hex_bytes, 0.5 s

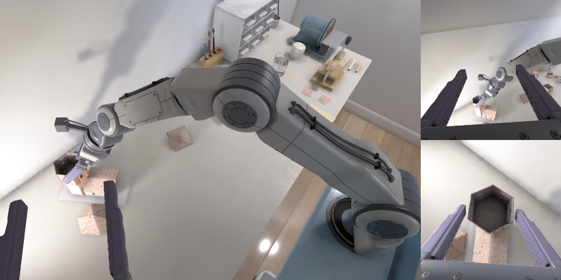R -292 652 407, -59 81 2, 4 0 100, 80. L -125 294 135, -29 7 96, 96 -4 29, 80. Camera 1530, 8 78 62, 100 -10 0

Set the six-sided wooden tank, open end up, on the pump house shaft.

7C87FD38B800800800003800800800800800800000
